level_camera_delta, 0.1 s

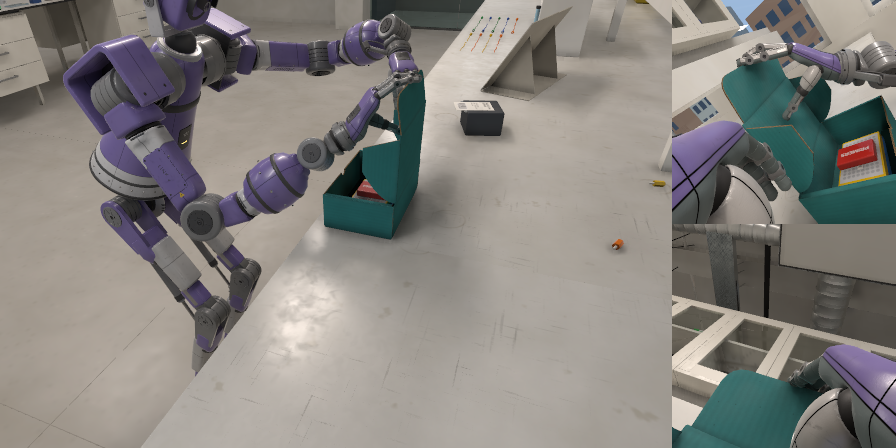R 148 334 948, 99 8 10, 7 -100 2, 96, tips 15 -12 123, 22 113 121, 4 109 125, -13 112 120. L 156 405 1163, 4 94 -34, -11 35 93, 46, tips 15 -17 124, 21 -79 125, 4 -78 125, -13 -80 122. Base. Camera 1479, -1 55 83, 100 2 0

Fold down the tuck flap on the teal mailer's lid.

R493529503500501502500t499500500i499479507m500496500r500493503 L502500500500500500503t500503500i500501500m500499500r500500500 B500500500
